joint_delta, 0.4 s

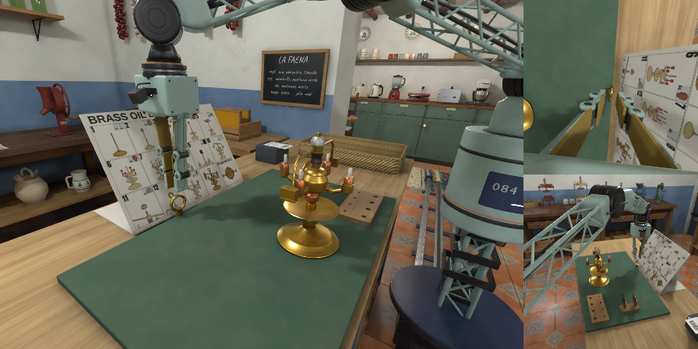R joints 44 70 41 0 70 -40, 806 -750 115, 0 0 -100, -7 -100 0, 26. Torso joints 162. Camera 1180 -260 355, -79 -50 -35, -55 84 3

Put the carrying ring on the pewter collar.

R501506505500489504500
